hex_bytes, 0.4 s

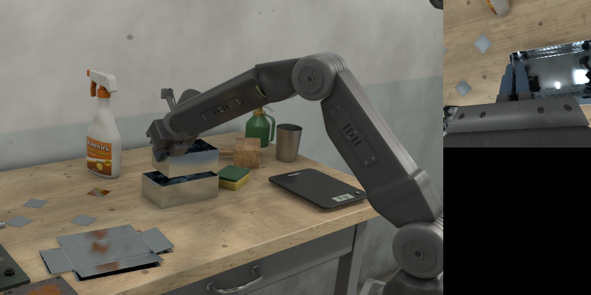R -112 440 1262, -37 76 53, 82 0 57, 3. Camera 564, 2 31 95, 100 -7 0

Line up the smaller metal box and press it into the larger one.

7F37E787682F7CC7D1FF5
